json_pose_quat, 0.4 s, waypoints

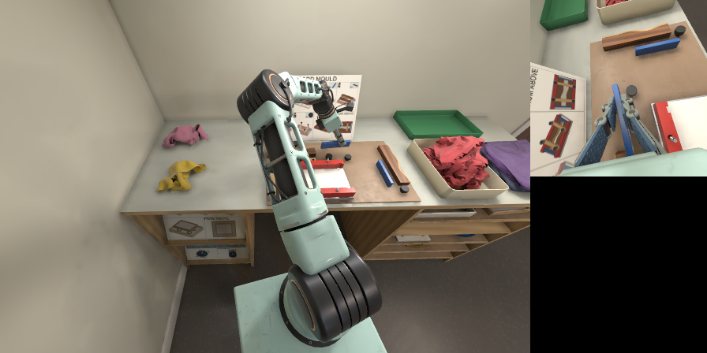R 571 -371 97, -6 -56 -82, -99 12 0, 11. Base. Camera -5 117 669, 62 -15 -77, -24 -97 0
{"arm": {"position": [0.571, -0.371, 0.097], "rotation": [0.220, 0.634, -0.715, 0.198], "gripper": 0.011}, "base": [0.000, 0.000, 0.000]}

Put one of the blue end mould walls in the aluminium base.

{"arm": {"position": [0.546, -0.287, 0.123], "rotation": [0.176, 0.773, -0.559, 0.243], "gripper": 0.000}}
